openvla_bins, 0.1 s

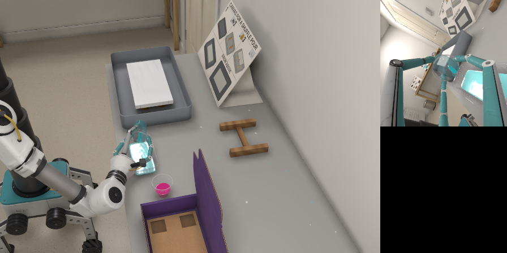R -173 23 1345, 21 -62 75, -1 77 64, 51, tips 0 -31 199, 28 17 199, -28 16 199. Base. Camera 1044, 0 -74 -67

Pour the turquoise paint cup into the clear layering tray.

128 127 129 117 127 129 53 128 128 128 128 128 128 128 128 128 128 128 128
